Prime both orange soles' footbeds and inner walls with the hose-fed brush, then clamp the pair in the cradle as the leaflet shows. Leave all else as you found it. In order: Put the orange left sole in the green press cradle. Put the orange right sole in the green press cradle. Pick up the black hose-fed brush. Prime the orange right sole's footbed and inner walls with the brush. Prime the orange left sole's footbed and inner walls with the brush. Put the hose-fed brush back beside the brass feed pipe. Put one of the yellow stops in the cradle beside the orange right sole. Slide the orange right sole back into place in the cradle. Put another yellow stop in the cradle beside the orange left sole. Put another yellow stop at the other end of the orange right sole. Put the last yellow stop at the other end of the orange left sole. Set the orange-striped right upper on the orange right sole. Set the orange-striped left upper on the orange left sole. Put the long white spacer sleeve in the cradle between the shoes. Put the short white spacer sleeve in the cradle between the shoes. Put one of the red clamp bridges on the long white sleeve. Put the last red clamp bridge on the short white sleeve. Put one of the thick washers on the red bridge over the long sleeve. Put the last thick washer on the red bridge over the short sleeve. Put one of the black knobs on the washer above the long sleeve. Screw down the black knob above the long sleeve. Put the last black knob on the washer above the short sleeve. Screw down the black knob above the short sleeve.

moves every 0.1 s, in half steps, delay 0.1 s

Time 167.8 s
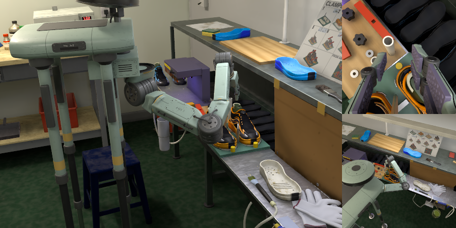C522 R564673719523585548591499458038e529669614

R476504528492526507500
R487510522495516504500
R496516517496508501500
R501512508
hold
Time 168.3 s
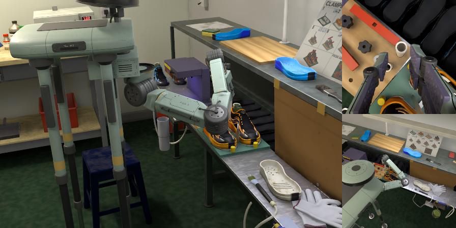C522 R559676725527588539583500444034e536663621

hold
R500500500
R503504501
R507516506
R512528510
R516538515501500502500
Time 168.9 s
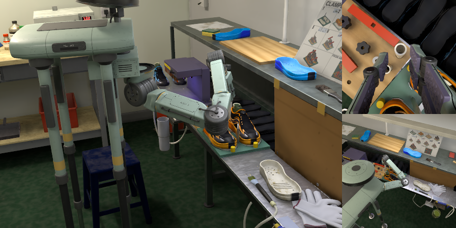C522 R561679726527588539583500444034e536665622

R515542518
R512538515
R509530514
R505516507
R501506502
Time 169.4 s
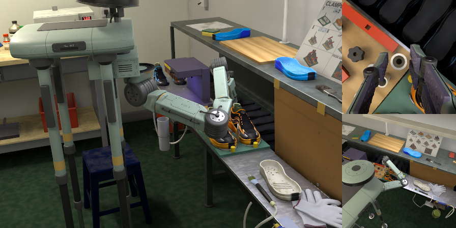C522 R564687730526588539583500444034e536669623

R500500500
R500500500500502500482
hold
hold
hold
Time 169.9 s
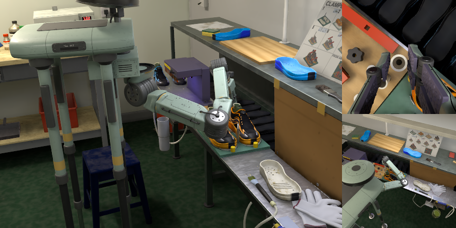C522 R564688730526588539583500443020e536669624

hold
hold
R500500500500500500494
hold
hold
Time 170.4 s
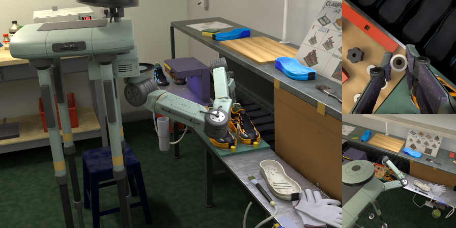C522 R564688730526588539583500444020e536669624

hold
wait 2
R499482498
R496460495500502500500
R487438482500508500500
R479424467500514500500
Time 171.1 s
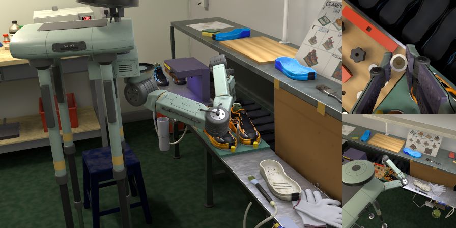C522 R563682729527588539582500443020e536667624

R475414456500516500500e500454483
R472410453500518500500e498442484
R471406451500520500500e490414467
R471406451500520500500
R478412442500520500500e464396449
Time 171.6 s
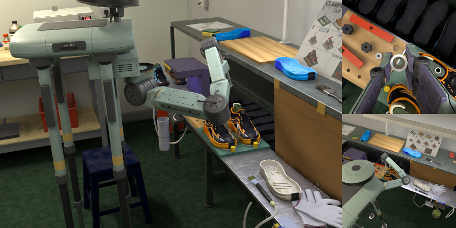C522 R555657716534588534570500429020e535647617

R485422431500520500500e450408442
R493438426501518502500e437426436
R501454429501516502500e442450447
R505484451498510501500
R503506473
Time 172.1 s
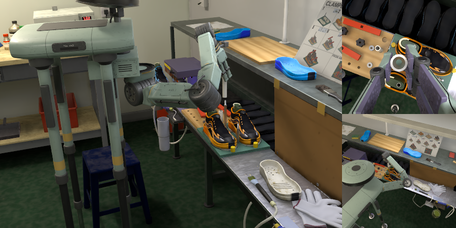C522 R554643699538588528559500419020e522631603

R501514491500502500500
hold
hold
hold
R500512500
R500524500
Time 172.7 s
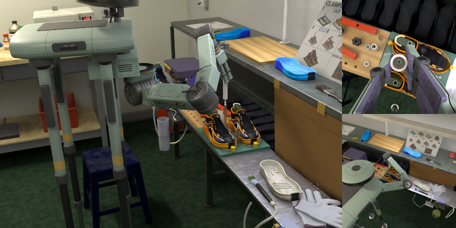C522 R554645698539588528559500419020e521633601

R500530500
R500532500
R500546500
R500560500
R500572500
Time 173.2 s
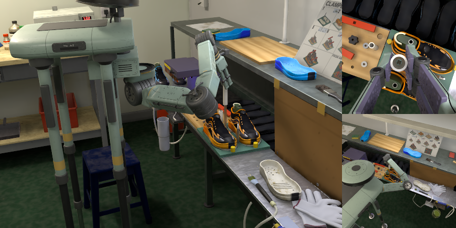C522 R554655698538588528559500419020e520640599

R499578498
R499584498
R500582500
R500576500
R498570501
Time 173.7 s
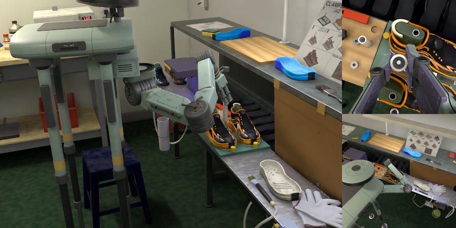C522 R554673698539588528559500419020e517650597

R499548498e491534499
R497528499
R500514500
R500504500
hold
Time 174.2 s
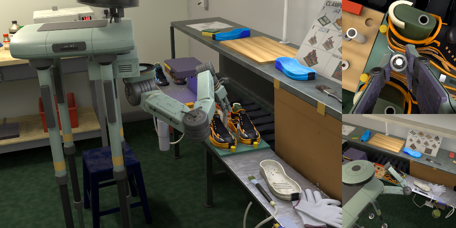C522 R554685698539588528559500419020e515658596

hold
R500500500500500500510
R500500500500500500508
hold
hold
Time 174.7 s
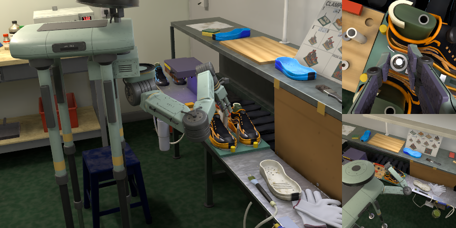C522 R554685698539588528559500419028e515658596

hold
hold
R497480497
R492458495
R488440492
R488430492498502501500
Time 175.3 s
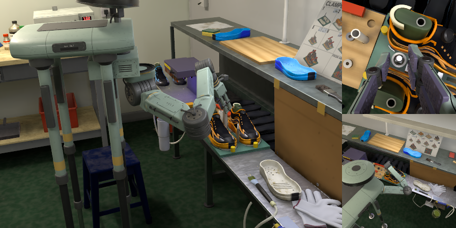C522 R553679697539588528559500419028e515655596

R490416497498504501500
R491408505499508503503
R491436527501514502500
R489478551501518502500
R488532564498518501500
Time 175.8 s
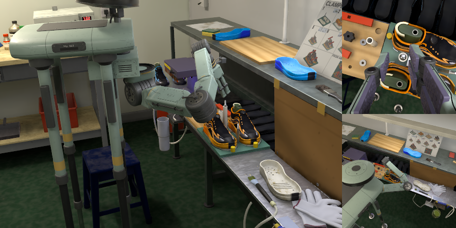C522 R550661700540588525552500415031e520640599

R487570567498516501500e557494562
R487590569500514500500e557510566
R487592567501512502500
R486588565501512502503
R489576555500510500503
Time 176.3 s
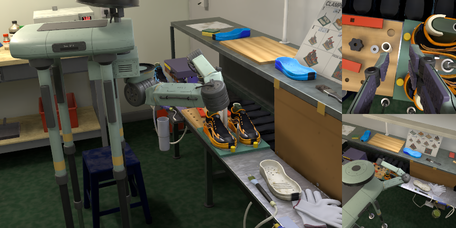C522 R547681719541589518539500408031e537637620

R496562540500508500503
R501542521
R503522507
hold
hold
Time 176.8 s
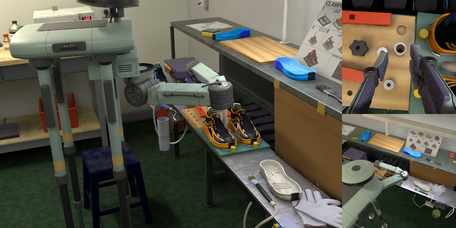C522 R546691725542589516536500407034e541640627

hold
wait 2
R507510502
R514522503
R518530504
R518532504
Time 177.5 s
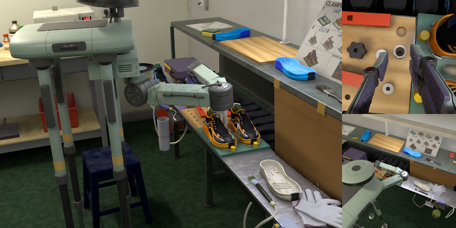C522 R549695725542589516536500407034e541642627

R517530504
R510524505
R505512502
hold
hold
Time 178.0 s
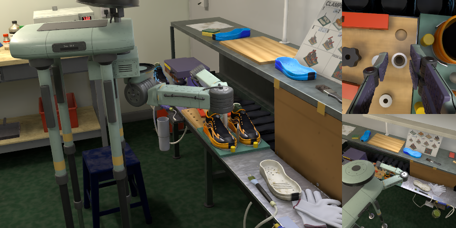C522 R551700726542589516536500407034e541645627

R500500500500500500482
hold
hold
hold
hold
hold
